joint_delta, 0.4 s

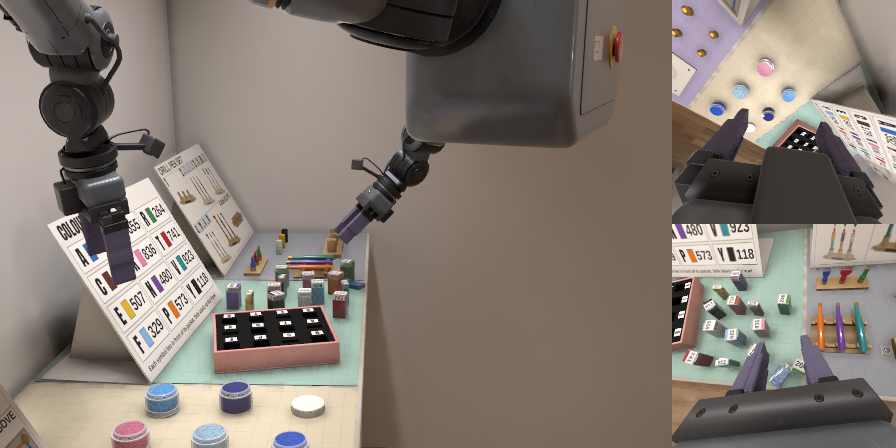R joints 29 65 -45 53 -42 30 -146, 525 -571 121, 58 43 -69, 60 -80 0, 45. L joints 105 40 -118 107 -58 7 -141, 483 166 265, 5 -19 -98, 88 -46 14, 94. Torso joints 627. Base. Camera -216 836 533, 46 -85 -24, -88 -47 -1

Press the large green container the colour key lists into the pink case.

R387516595595586410617500 L500500500500500500500500 B500500500
